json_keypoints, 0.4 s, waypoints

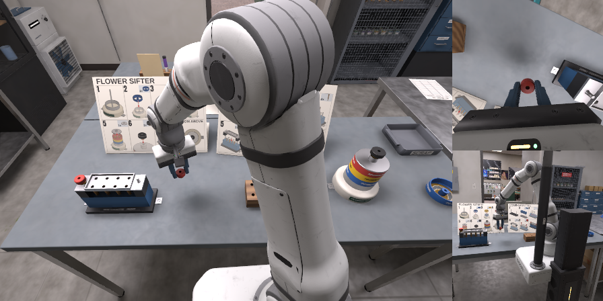R 435 263 127, 0 0 -100, -40 92 0, 29. Base. Camera 3 145 684, 68 -4 -73, -6 -100 0
{"arm": {"points": [434.5, 263.7, 247.2, 444.7, 241.0, 127.3, 425.3, 285.9, 127.1]}, "base": [0.0, 0.0, 0.000]}

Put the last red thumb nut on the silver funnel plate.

{"arm": {"points": [417.5, 349.2, 286.9, 429.4, 334.9, 166.9, 406.3, 364.2, 166.9]}}
